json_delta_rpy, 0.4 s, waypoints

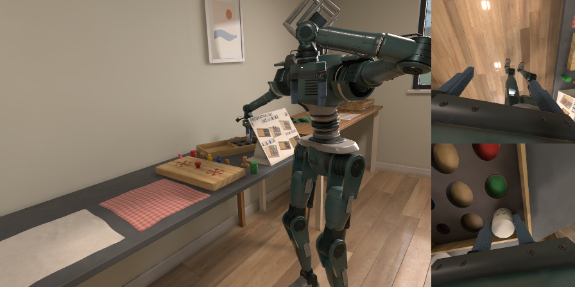R -39 -756 854, 0 -1 -100, -1 -100 1, 39. L 359 293 1222, 0 0 -100, 1 -100 0, 110. Base. Camera 996 1000 1336, -38 -89 -25, -91 41 -8

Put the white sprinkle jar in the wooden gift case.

{"right": {"position": {"x": 0.1, "y": 0.0, "z": 0.4}, "rotation": {"roll": 0.3, "pitch": 0.3, "yaw": 0.0}, "grip": 0.46}, "left": {"position": {"x": 0.0, "y": 0.0, "z": -0.3}, "rotation": {"roll": 0.1, "pitch": 0.0, "yaw": -0.5}}, "base": {"forward": 0.0, "left": -0.1, "turn_left": 0.0}}
